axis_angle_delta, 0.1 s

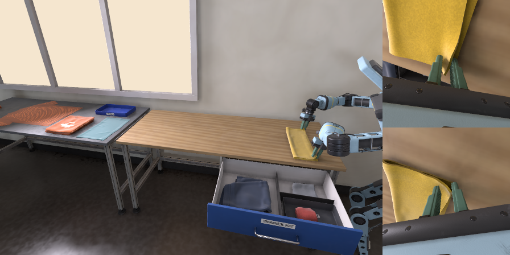R 550 -261 209, 12 20 -97, -68 -70 -23, 22. L 426 141 209, 22 7 -97, -93 -29 -23, 16. Base. Camera 455 1591 1031, 49 -76 -44, -85 -53 -3

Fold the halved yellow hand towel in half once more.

right position: -0.5 -0.5 0.0; rotation: -0.71 0.71 0.00 5.0; gripper: 2.2
left position: -0.8 -0.3 -0.1; rotation: -0.29 0.96 0.00 5.2; gripper: 2.2
base: 0.0 0.0 0.0
